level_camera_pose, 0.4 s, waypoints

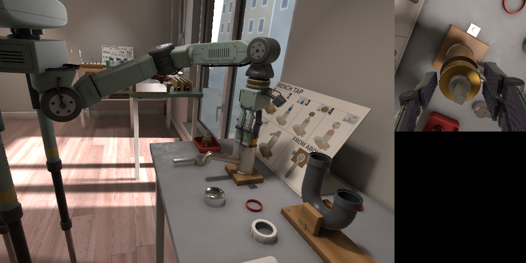R 177 261 652, 0 100 0, -71 0 -70, 58. Base. Camera 402, 2 37 93, 100 -7 0
R544565413500600500429500430058 B500500500

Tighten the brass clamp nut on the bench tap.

R544565413500600500511500401058
